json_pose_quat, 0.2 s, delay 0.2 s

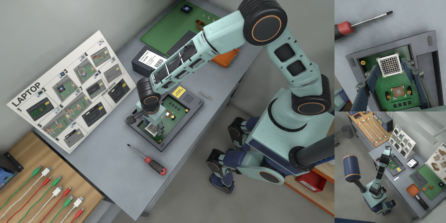R 437 327 38, 0 0 -100, 100 -5 0, 62. Base. Camera 179 574 884, 27 -36 -89, -79 -61 0
{"arm": {"position": [0.437, 0.327, 0.038], "rotation": [0.002, 0.726, 0.688, -0.001], "gripper": 0.062}, "base": [0.000, 0.000, 0.000]}

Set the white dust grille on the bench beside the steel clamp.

{"arm": {"rotation": [0.002, 0.726, 0.687, -0.001], "gripper": 0.050}}
